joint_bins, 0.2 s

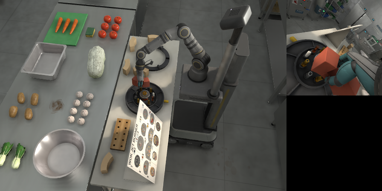R joints 29 34 52 97 12 51 -83, 457 191 128, 1 -1 -100, -4 100 -1, 32, tips 13 15 104, 17 60 105, 3 60 105. Torso joints 502. Base. Camera 252 1232 1560, 10 -55 -83, -99 -16 -1

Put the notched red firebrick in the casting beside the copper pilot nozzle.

119 136 136 123 116 160 94 53 128 128 128 128 128 128 128 128 128 128 128 128 128
